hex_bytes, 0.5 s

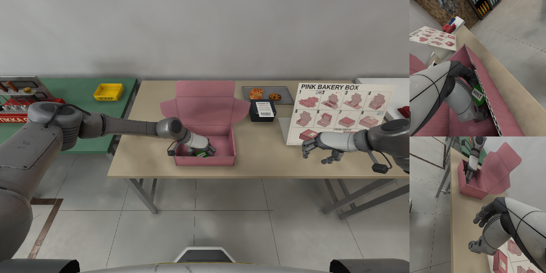R 406 558 336, 5 100 7, -82 0 57, 43, tips 14 21 134, 26 81 136, 7 81 135, -11 43 71. L -17 708 438, 3 100 9, -100 3 0, 63, tips 12 -11 134, 25 -90 136, 7 -90 136, -11 -44 68. Base. Head 0 52. Camera 732, 0 79 61, 100 0 0

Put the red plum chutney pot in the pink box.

7FE8048028008008009478008008008008008008008008008008008007E27F7648800800800649800800800800800800800800800800801811800800800800800
